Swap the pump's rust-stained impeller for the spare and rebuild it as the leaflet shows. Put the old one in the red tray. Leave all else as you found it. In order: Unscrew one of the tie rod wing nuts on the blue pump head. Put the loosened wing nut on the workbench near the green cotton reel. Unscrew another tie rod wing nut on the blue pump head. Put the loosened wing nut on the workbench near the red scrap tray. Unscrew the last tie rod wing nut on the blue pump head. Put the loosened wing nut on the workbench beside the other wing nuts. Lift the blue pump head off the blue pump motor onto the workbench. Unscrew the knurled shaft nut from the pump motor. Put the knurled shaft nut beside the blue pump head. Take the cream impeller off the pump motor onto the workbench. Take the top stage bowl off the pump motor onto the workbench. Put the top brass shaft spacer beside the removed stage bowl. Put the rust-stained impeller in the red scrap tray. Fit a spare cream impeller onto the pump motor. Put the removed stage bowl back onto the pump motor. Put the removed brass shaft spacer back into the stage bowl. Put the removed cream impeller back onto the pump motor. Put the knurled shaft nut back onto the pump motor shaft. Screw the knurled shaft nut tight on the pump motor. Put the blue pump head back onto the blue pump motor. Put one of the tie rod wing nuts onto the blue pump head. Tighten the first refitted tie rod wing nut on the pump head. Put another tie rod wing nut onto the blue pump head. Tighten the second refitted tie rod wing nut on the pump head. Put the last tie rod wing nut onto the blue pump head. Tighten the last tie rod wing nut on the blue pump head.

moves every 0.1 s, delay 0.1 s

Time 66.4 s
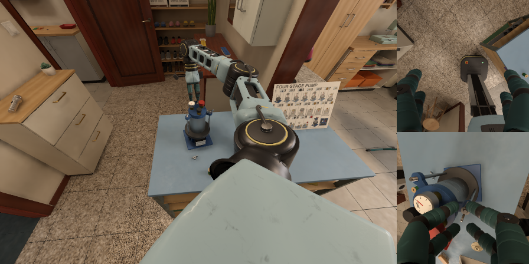C550 R492610403507597475489526596008t519487631i519512631m481513631r481488631e531559353 L391537249500600500555500583112t519566631i519434631m481434631r481566631e418501180 E443550

R500504498496443515500e498498500
R500501498496432518500
R500500499495427519500
R500500499495426519500
R500499498495426519500
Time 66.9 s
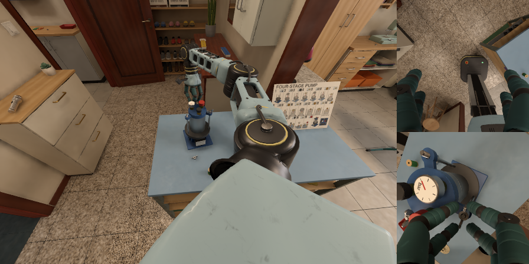C550 R492613404506597475431522569010t519487631i519513631m481513631r481486632e531560353 L391537249500600500555500583112t519566631i519434631m481434631r481566631e418501180 E443550

R500499498495426519500i500499500r500503499
R501499498495426519500i500498500
R501499498495425519500r500504499
R500499498495425519500
R500499498495425520500e499497500
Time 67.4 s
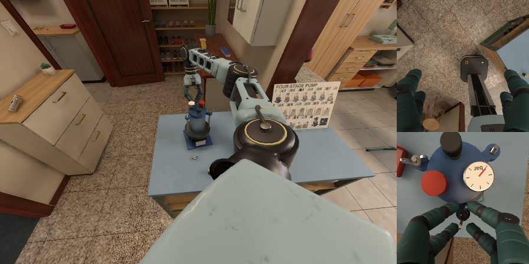C550 R492613403506597475403501477010t519487631i519514632m481513631r481486631e531560353 L391537249500600500555500583112t519566631i519434631m481434631r481566631e418501180 E443550

R500499498495426519500i500497499r500503499
R501498498495426519500
R501498498495426519500i500497499r500503499
R501499498495429518500i500496499
R500499498496448514500
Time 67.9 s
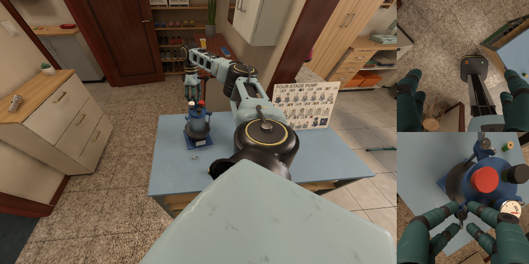C550 R492613403506597475480477405010t519487631i519513631m481513631r481487631e531560353 L391537249500600500555500583112t519566631i519434631m481434631r481566631e418501180 E443550

R500499499498469508500r500504499
hold
Rr500503499
hold
hold
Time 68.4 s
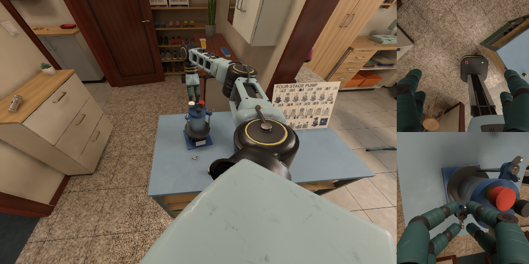C550 R492613404507597475517474405009t519487631i519513631m481513631r481489631e530560353 L391537249500600500555500583112t519566631i519434631m481434631r481566631e418501180 E443550

R501489498501506499500r500501500
R501481498501514497500i500497499
R501481498503534492500r500500499
R501487497504554486500i500501500r500498500
R500494497505569482500
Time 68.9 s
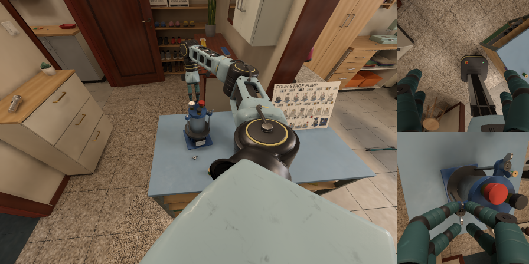C550 R492609403506597475496475403006t519487631i519510631m481513631r481490630e532559353 L391537249500600500555500583112t519566631i519434631m481434631r481566631e418501180 E443550

R500497498505576480500r500498501e497497500
R500499498505578480500
R500499498505579480500i500501500
R501499498505579480500
R501499498505580479500
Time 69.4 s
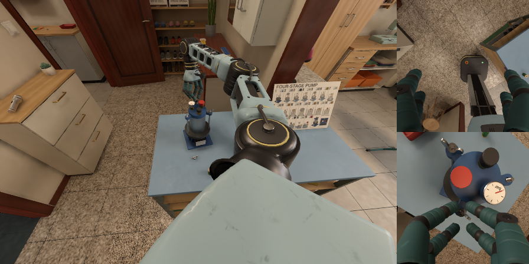C550 R492608403506597475412494453008t519487631i519512631m481513631r481487631e532558353 L391536249500600500555500583112t519566631i519434631m481434631r481566631e418501180 E443550

R501499498505580479500
R500499498506580479500
R500499498506579479500
R500499498506579479500e498498500
R501499498506579480500
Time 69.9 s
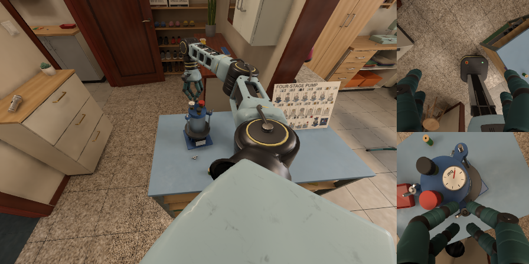C550 R492608403507597475413518546009t519487631i519512631m481513631r481487631e531559353 L391536249500600500555500583112t519566631i519434631m481434631r481566631e418501180 E443550

R501500498506577481500
R501509498505562485500
R501517498503539490500
R500517499500502500500
R500511499498468509500
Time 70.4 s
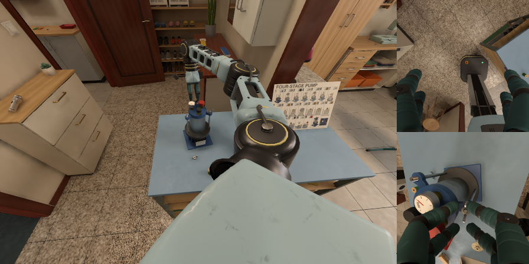C550 R492610403506597475490525596009t519487631i519512631m481513631r481487631e531559353 L391537249500600500555500583112t519566631i519434631m481434631r481566631e418501180 E443550

R500504498496443515500
R501500498496432518500
R501499498495427519500e497497501
R501499498495426519500r500502499
R500499499495426519500
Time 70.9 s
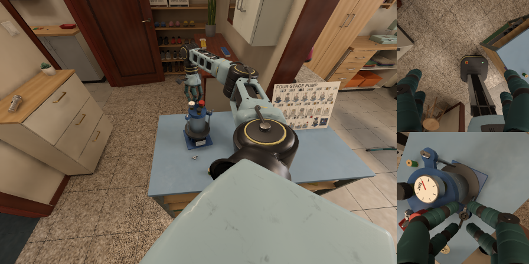C550 R492613403506597475424521561010t519487631i519514631m481513631r481486632e531560353 L391537249500600500555500583112t519566631i519434631m481434631r481566631e418501180 E443550

R500499498495426519500i500497500r500503499
R500499498495426519500
R500499498495425519500i500497499
R500499498495425519500r500503499
R500499498495425519500i500496499r500504499
